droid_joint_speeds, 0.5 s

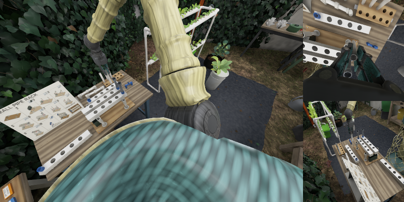R joints 132 29 14 95 -44 -46 29, 787 -356 302, 1 -1 -100, -12 -99 1, 15. Torso joints 797. Base. Camera 93 -57 853, 34 -44 -83, -80 -60 0

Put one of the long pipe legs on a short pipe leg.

[0.10, -0.06, -0.05, 0.23, -0.01, 0.13, 0.12, 1.00, 0.000, 0.000, 0.000, 0.000]
